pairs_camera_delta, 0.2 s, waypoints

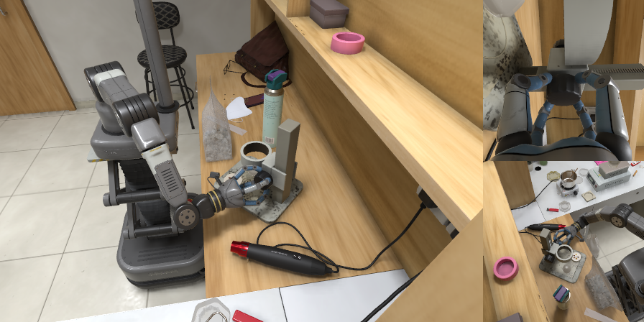R 57 57 758, 88 -34 34, 34 -8 -94, 47, tips 0 -32 123, 31 0 123, 0 29 123, -29 0 123. Camera 674, -2 -73 -68

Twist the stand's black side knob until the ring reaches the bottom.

position x=-3 y=+1 z=-1 rotation rx=+0.1 ry=+0.1 rz=+0.2 grip=+4 thumb thumb_x=+0 thumb_y=-3 thumb_z=+0 index index_x=+3 index_y=+0 index_z=+0 middle middle_x=+0 middle_y=+3 middle_z=+0 ring ring_x=-3 ring_y=+0 ring_z=+0
